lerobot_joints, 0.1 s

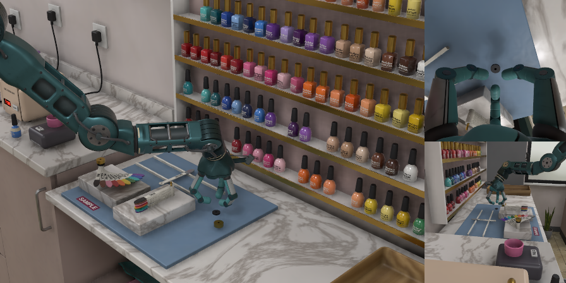R joints 42 35 53 37 -70 112, 506 -300 846, 0 0 -100, -95 -32 0, 27, tips 0 -22 137, 19 11 137, -19 11 136. Torso joints 748. Base. Camera -672 -1148 1709, 73 53 -43, 59 -81 -1
{"j1.pos": 42.1, "j2.pos": 34.6, "j3.pos": 53.3, "j4.pos": 37.0, "j5.pos": -70.1, "j6.pos": 111.7, "grip.pos": 18, "thumb_x.pos": 0.0, "thumb_y.pos": -21.9, "thumb_z.pos": 136.8, "index_x.pos": 18.7, "index_y.pos": 10.8, "index_z.pos": 136.6, "middle_x.pos": -19.3, "middle_y.pos": 11.2, "middle_z.pos": 136.3, "t1.pos": 747.7, "forward.pos": 0.0, "left.pos": 0.0, "turn_left.pos": 0.0}

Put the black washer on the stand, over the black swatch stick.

{"j1.pos": 41.8, "j2.pos": 34.7, "j3.pos": 53.0, "j4.pos": 36.5, "j5.pos": -69.9, "j6.pos": 112.2, "grip.pos": 18, "thumb_x.pos": 0.0, "thumb_y.pos": -22.0, "thumb_z.pos": 136.8, "index_x.pos": 18.7, "index_y.pos": 10.6, "index_z.pos": 136.6, "middle_x.pos": -18.8, "middle_y.pos": 10.9, "middle_z.pos": 136.3, "t1.pos": 747.7, "forward.pos": 0.0, "left.pos": 0.0, "turn_left.pos": 0.0}
